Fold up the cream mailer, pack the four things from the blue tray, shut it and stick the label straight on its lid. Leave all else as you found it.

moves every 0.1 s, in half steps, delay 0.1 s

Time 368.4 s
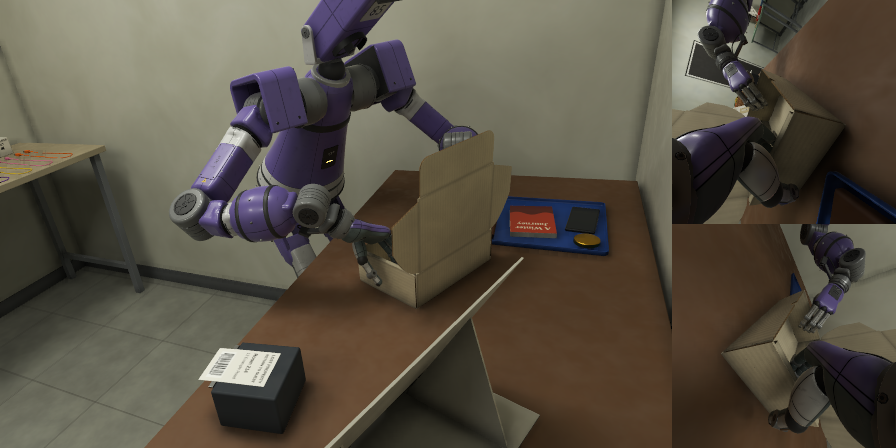C525 R513633470534583455579501561044t515518624i521577625m504577625r487576622e410601497 L564633511536583457578499563037t515479625i521427625m504427625r488427622e584614613

R463418511 L500428500
R443454519 L500476500
R436470523503502500500e432440530
R453474509517510497500e461480529
R476482490535524496500e491508514
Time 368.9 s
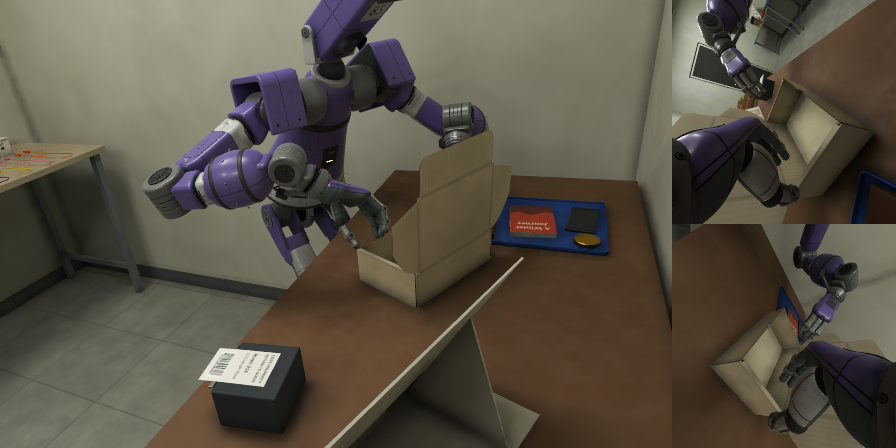C525 R501613474533583456580500560045t515517624i521577626m504577625r487577622e398585498 L564618511536583457578499563038t515480625i521427625m504427625r488426622e589609607

R491486473548534495500
R496488470552536494500
R498488469552536494500
R496490470552534494500
R498490469552536494500
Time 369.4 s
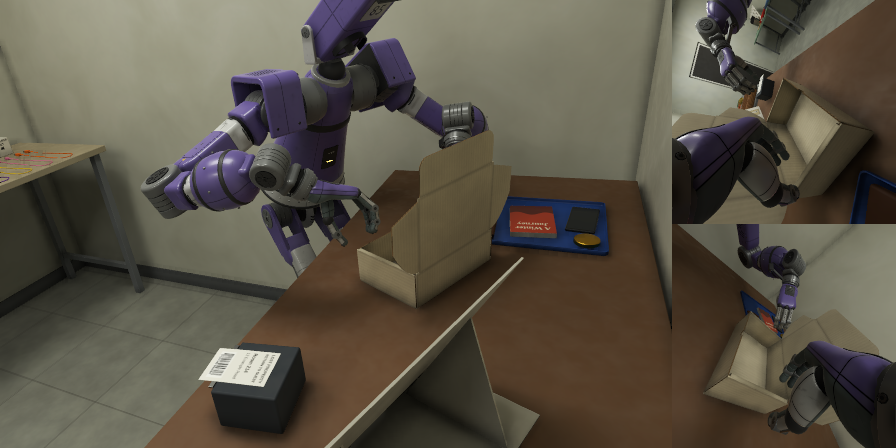C525 R499609469529594483592477532045t515517624i521577626m504577625r487577622e399587498 L564618511536583457578499563038t515480625i521427625m504427625r488426622e589609607

R498490469551536495500
R496490470552536494500
R495490469551536492500
R495492469550536494500
R495492472551536495500
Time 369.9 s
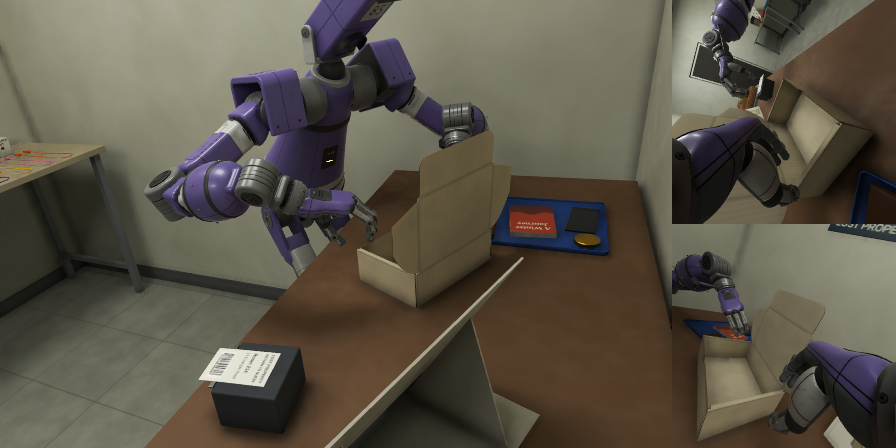C525 R498607463535592519593467486045t515517624i521577626m504577625r487577622e401588497 L564618511536583457578499563038t515480625i521427625m504427625r488426622e589609607

R495494472552536494500
R495494472551536495500
R493494473551536495500
R493494473550536494500
R493494473550536494500e490488504
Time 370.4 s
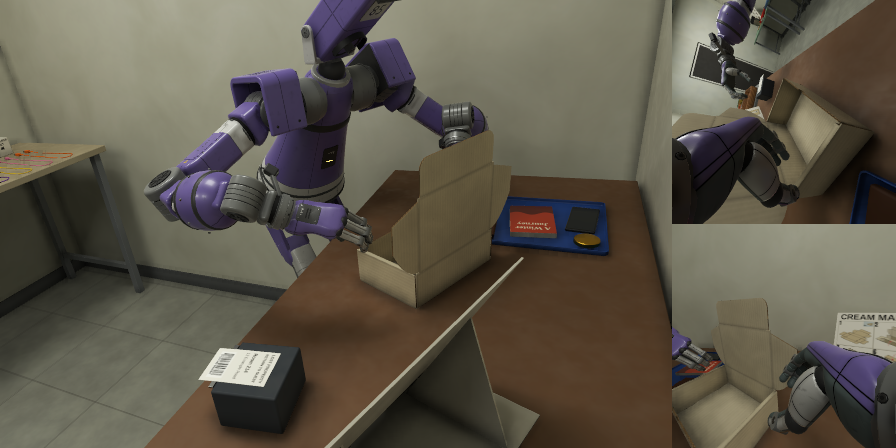C525 R497604456550574545580480444045t515517624i521577626m504577625r487577622e400588497 L564618511536583457578499563038t515480625i521427625m504427625r488426622e589609607

R493494476550534494500e489484503
R496496484534522495500
R499500493514510497500
hold
R500500500
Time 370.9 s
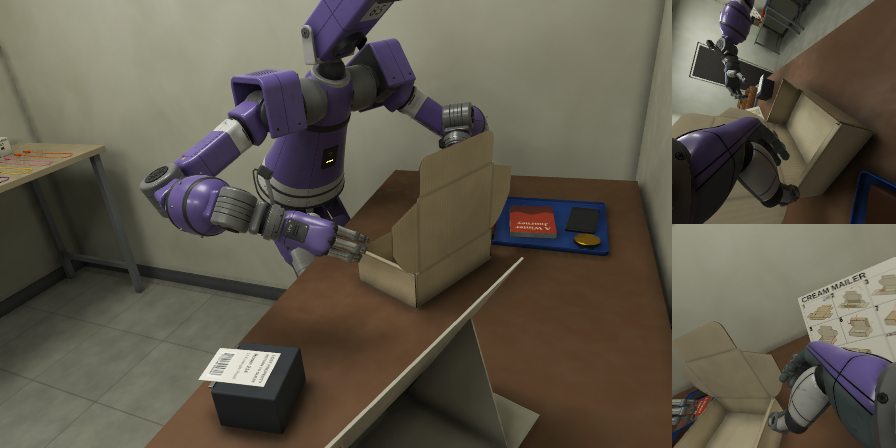C525 R496602451565553554564500423045t515517624i521577626m504577625r487577622e399586498 L564618511536583457578499563038t515480625i521427625m504427625r488426622e589609607

hold
hold
hold
L499500501
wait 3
L522500515501474507500t500504500i500496500m500496500r500496500
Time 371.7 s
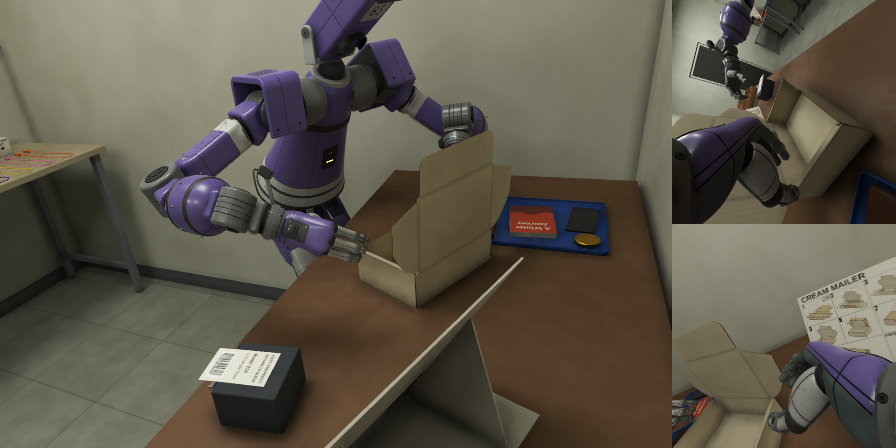C525 R496602451565554554564500423045t515517624i521577626m504577625r487577622e398586498 L564618511536583457578499563038t515480625i521427625m504427625r488426622e589609607

L546500528504450516500t500510500i500490500m500490500r500491500
L555500534505440517500t500514500i500486500m500486500r500487500
L556500535505438517500t500517500i500484500m500484500r500485500
L555500534505438517500t500518500i500483500m500483500r500483500e490512515
L557500534505436517500t500517499i500484500m500483500r500482499
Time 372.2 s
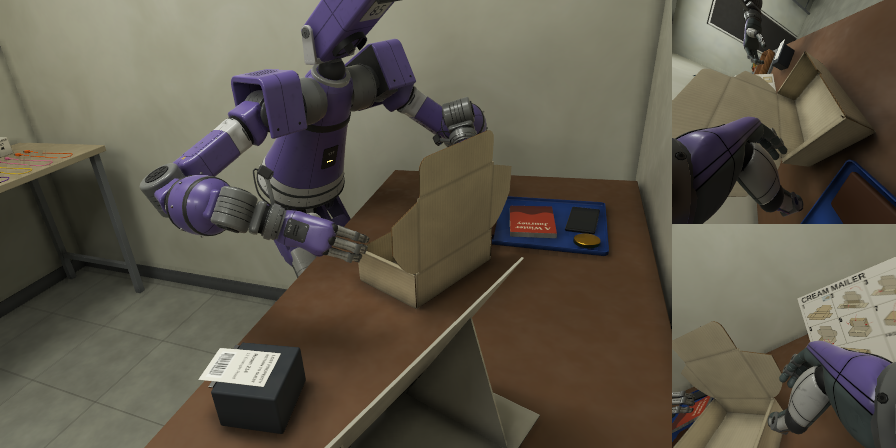C525 R496602451565554553564500423045t515517624i521577626m504577625r487577622e398586498 L574618519539589475547504588067t515494625i521412625m504412625r488412622e588610613

L556500535507438516500t500516495i500484496m500483497r500482497
L553500538507438516500t500517493i500484493m500483494r500486496
L552502536504438516500t500515492i500485491m500486492r500487493
L550502532501440516500t498510494i500490494m500491494r500490494
L551500521495438515500t502505497
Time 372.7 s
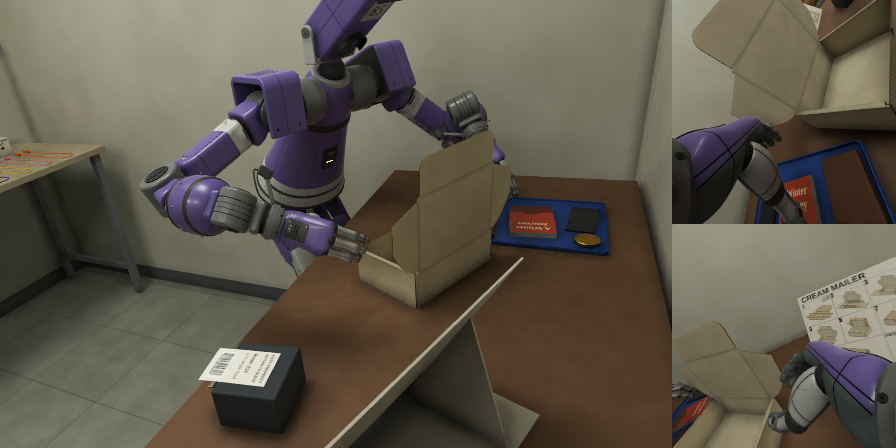C525 R496602451565554553564500423045t515517624i521577626m504577625r487577622e398586498 L589619529532595500491503600096t515522618i522385619m504385620r487386618e586612615

L552500511490438513500t500501498
L549500505488438511500t501500499
L551502504487438512500
L552500505487438512500
L552500505488438511500
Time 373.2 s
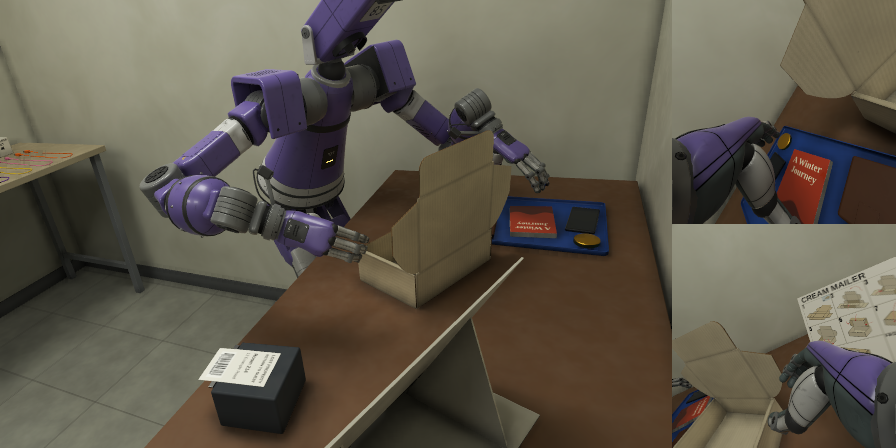C525 R496602451565554553564500423045t515517624i521577626m504577625r487577622e398586498 L601619533516599506438506578096t515525615i522381616m504381617r487380614e583615611

L552500505488438511500
L548508504488442511500
L537534504491458508500
L523560503496474504500
L510550502499488501500
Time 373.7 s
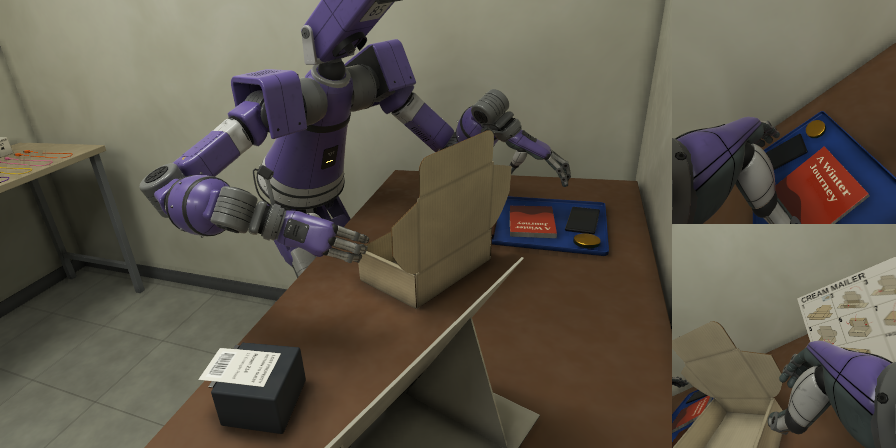C525 R496602451565554553564500423045t515517624i521577626m504577625r487577622e398586498 L614622534503600500407503536096t515525615i522381616m504381617r487380614e580618604

hold
hold
hold
L500522503
L500544503500498500500
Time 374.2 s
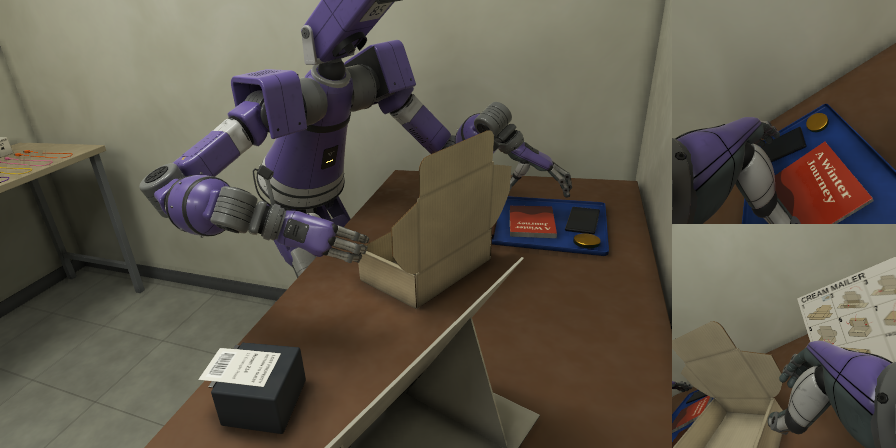C525 R496602451565554553564500423045t515517624i521577626m504577625r487577622e398586498 L615628534502600500405502531096t515525615i522381616m504381617r487380614e578620605

L497556503
L497552503
L499546501
L500536500
L500532500
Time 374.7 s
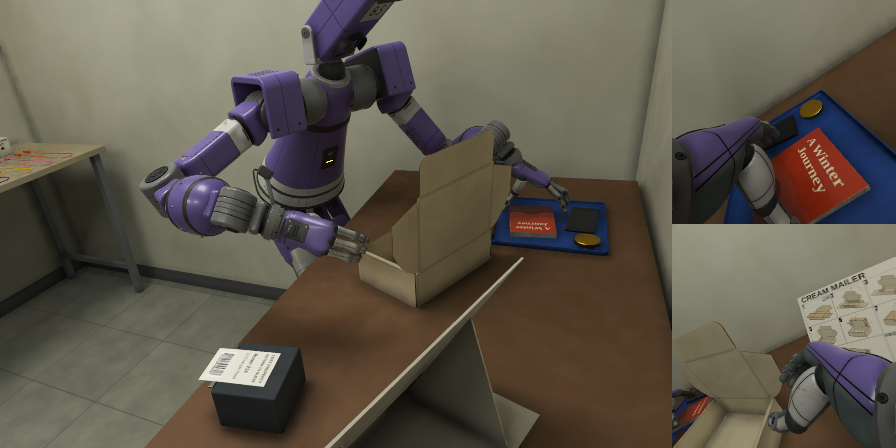C525 R496602451565554553564500423045t515517624i521577626m504577625r487577622e398586498 L615640535502600500405502530096t515525615i522381616m504381617r487380614e573624610

L500528500
L500518500
hold
L500500500
hold
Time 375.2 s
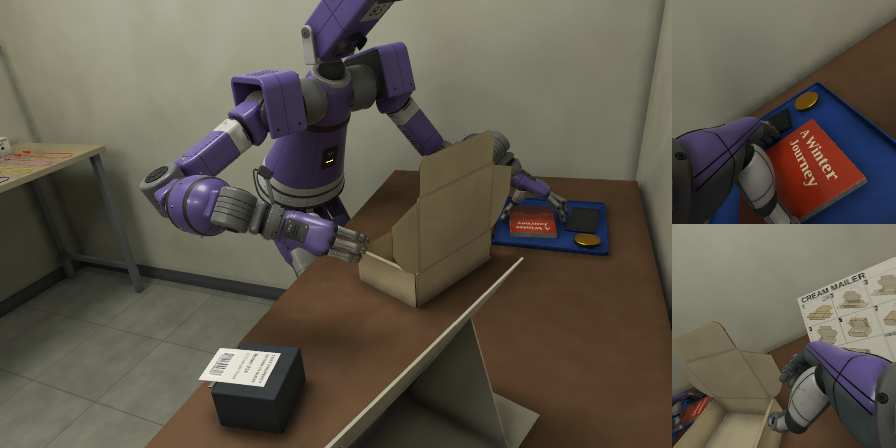C525 R496602451565554554564500423045t515517624i521577626m504577625r487577622e398586498 L615646535502600500405502530096t515525615i522381616m504381617r487380614e571625611

Lt500498502i500503503m500502502r500503502
Lt500492505i500509506m500507506r500509506
Lt500488507i500514508m500511507r500513507
Li499516506m500513506r500513505
Li499508503m500513503r500511503
Lt500491503i500502501m500501500r500504501
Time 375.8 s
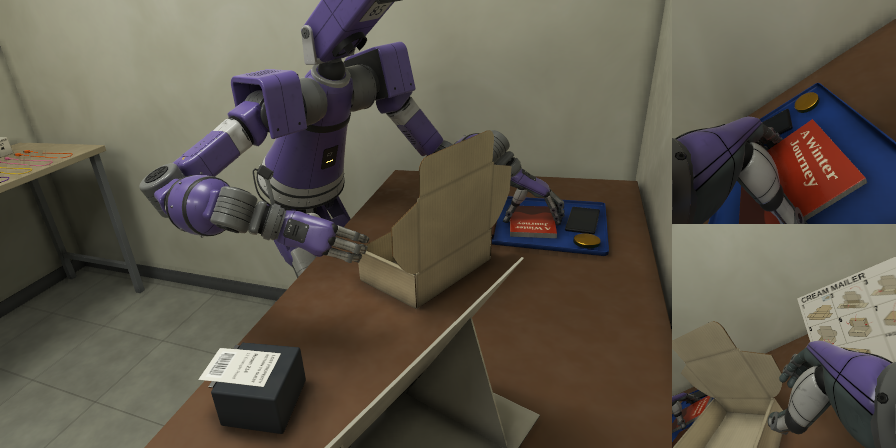C525 R496602451565554553564500423045t515517624i521577626m504577625r487577622e398586498 L615646535503600499405503530096t515518621i521394624m504391624r488395621e571625611

Lt500478505i500506502m500501499r500502501
Lt500467506i500515504m500503500r500503501
Lt500466505i500519504m500507501r500506501
hold
hold
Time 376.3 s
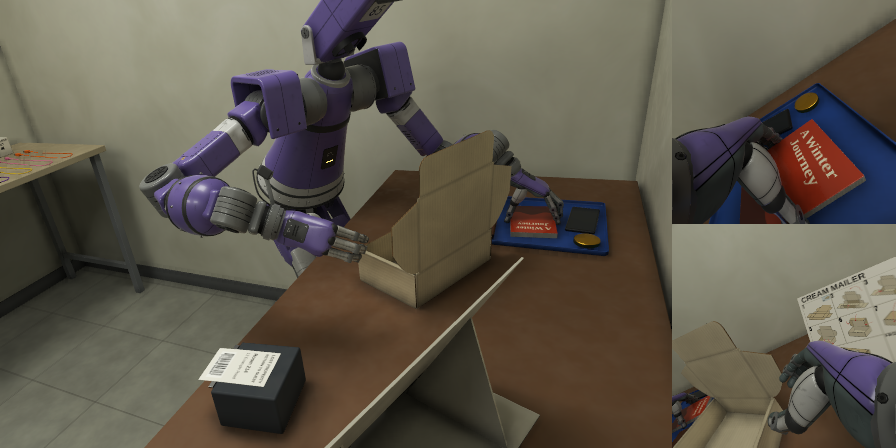C525 R496602451565554553564500423045t515517624i521577626m504577625r487577622e398586498 L614646535502600499405502530096t515514622i521393624m504394624r487395621e571625611

Lt500471505i500516504m500504501r501507502e517486512
L501504499t500477504i500512503m500502500r501506502e543466525
Lt500473505i500515504m500504501e559450532
L500504500t500467505i500518505m500505501e562444529
Le559438527
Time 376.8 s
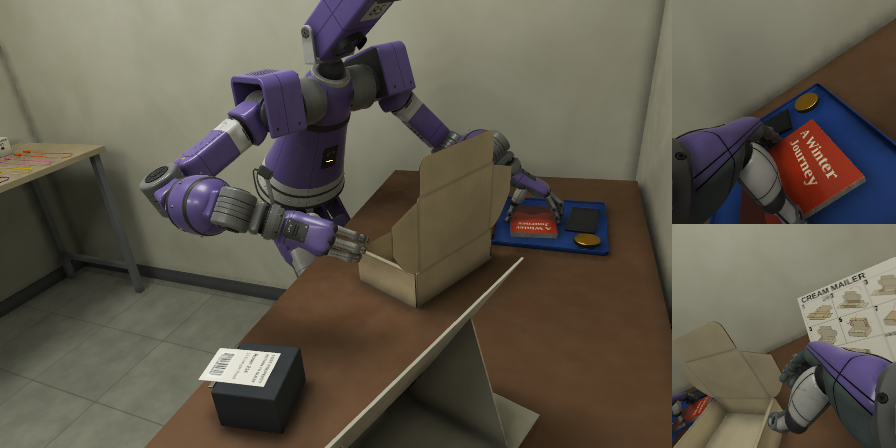C525 R496602451565554554564500423045t515517624i521577626m504577625r487577622e398586498 L615646535503600500405502530096t515514622i521393624m504394624r488395622e579619615

Lt501468505e555438519
Le549438514
Le542440509
Lt501471504i500517504e540438504
Lt501473504m500504500r500505501e535440502
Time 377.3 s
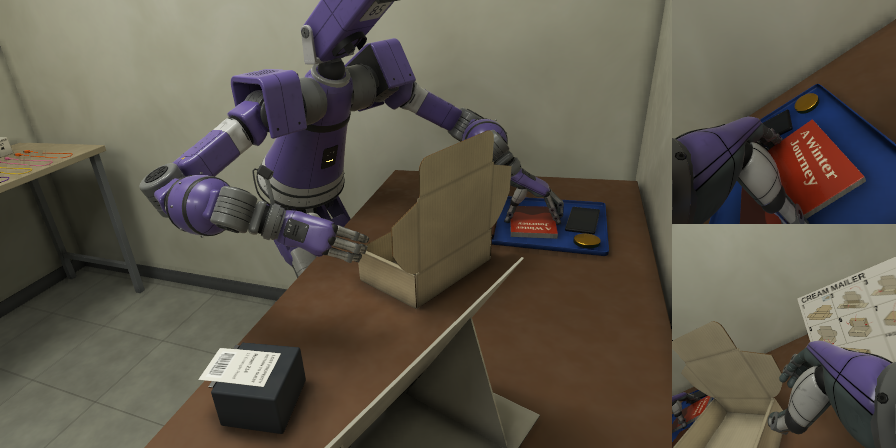C525 R496602451565554553564500423045t515517624i521577626m504577625r487577622e398586498 L615645535503600499405503530096t515514622i521393624m504394624r488395622e594599619

Lt501475505i500515504e531446498
Lt500476505m500503501e527448496
Lt501471505i499518504m500505501r500506501e524448493
Lt501469505m500506501e521448491
L500506503i500519504r500507502e519452490
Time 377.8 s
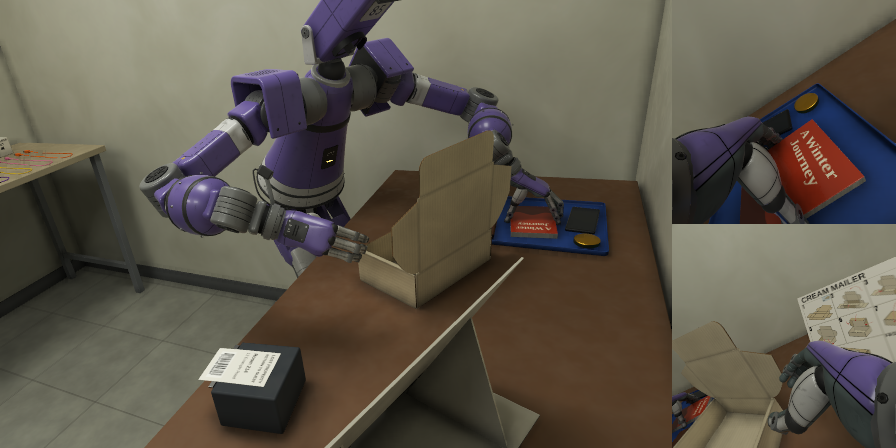C525 R496602451565554553564500423045t515517624i521577626m504577625r487577622e398586498 L615646535503600499405503530096t515514622i521393624m504394624r487395621e600588617

Lt501473504i500516504m500504500e516454488
Lt501476505i500514504r500506501e514454486
Lr500505501e512454483
Lt500469504i500519504m500506501r500506501e510456482
Lr500507502
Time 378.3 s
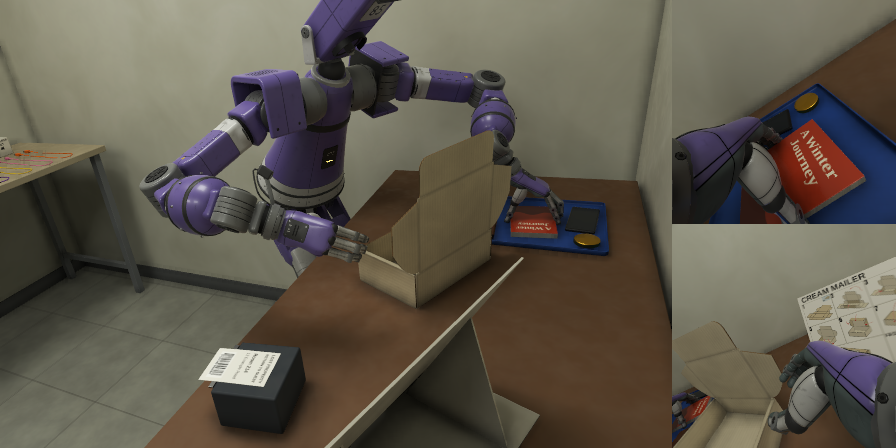C525 R496602451565554553564500423045t515517624i521577626m504577625r487577622e398586498 L615645535502600499405503530096t515514622i521393624m504394624r487395621e604576614

hold
hold
hold
L500476503
L500446503
L500414500
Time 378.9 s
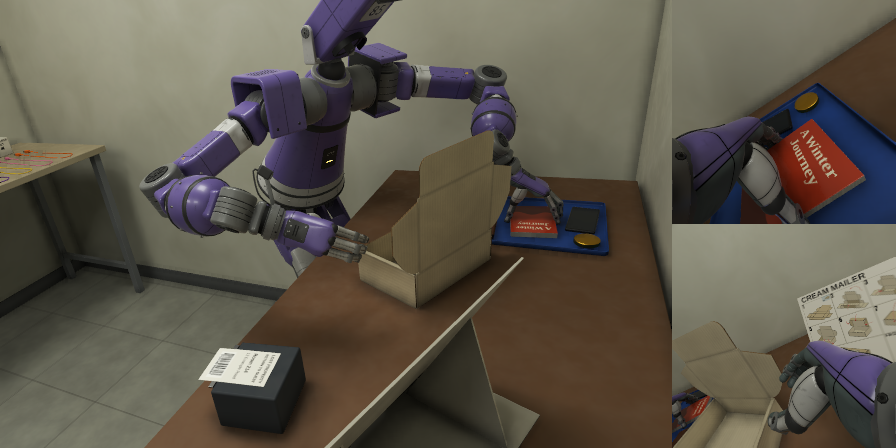C525 R496602451565554554564500423045t515517624i521577626m504577625r487577622e398586498 L614644535502600500405502530096t515513622i521393623m504394624r487394622e605572613

L494398497e504456513
L478394488t500471504
L462390478
L464386482500504500500
L478378491500506500500e500456492
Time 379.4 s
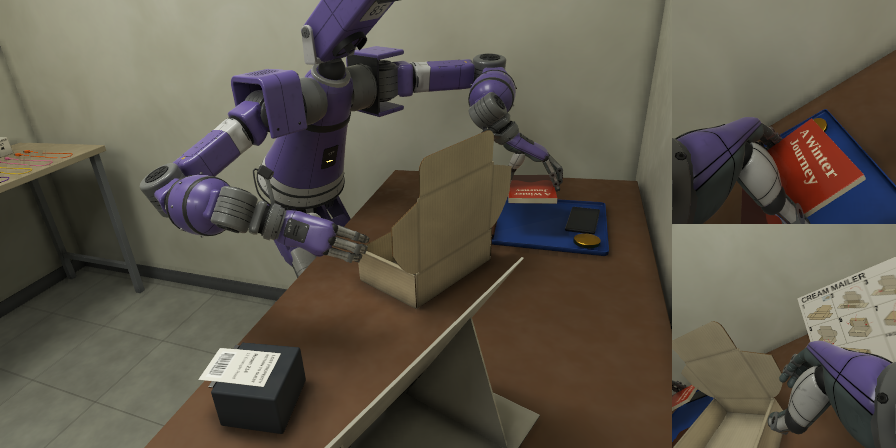C525 R496602451565554554564500423045t515517624i521577626m504577625r487577622e398586498 L610619533503600499405503530096t516513622i521393623m504394624r487394622e606562614

L486372497501506501500e499448493
L487374498501506501500t498472504i500520505e497448491
L483374497500508500500e495448491
L475388497500512500500
L438428493500532500500
